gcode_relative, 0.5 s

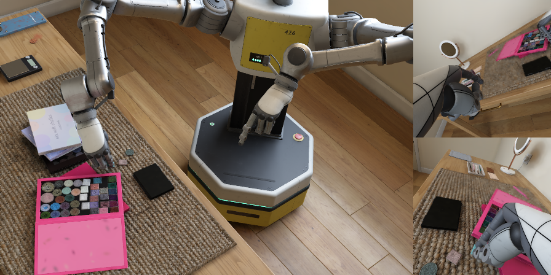R 664 -440 38, -11 25 -96, 94 35 -2, 0, tips 17 39 135, 18 55 135, 7 47 77, -11 44 68. L 596 -29 183, 16 -8 -98, -89 41 -18, 0, tips 27 -85 102, 31 -118 131, 6 -44 71, -10 -41 63. Camera 1711 -99 1319, -68 -4 -73, -14 99 8

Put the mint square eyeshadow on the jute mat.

T1 G91 G1 X-5.9 Y0.6 Z-15.7 A0.0 B0.0 C-0.6 S0.5
T2 G91 G1 X0.3 Y-0.4 Z-0.2
